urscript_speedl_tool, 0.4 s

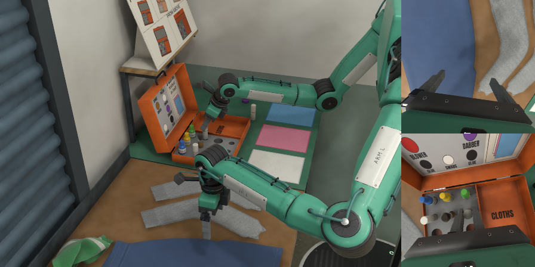R -10 909 1419, -42 90 14, 32 0 95, 20. L 11 885 887, 0 100 0, 32 0 95, 110. Base. Camera 999, -2 55 83, 100 3 0

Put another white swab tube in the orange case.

speedl(in_tool([-0.011, -0.001, 0.023, 0.00, 0.00, 0.00]), a=5) # right
rq_move(220) # right
speedl(in_tool([0.000, 0.000, 0.000, 0.00, 0.00, 0.00]), a=5) # left
rq_move(0) # left
set_base([0.000, 0.000, 0.000])
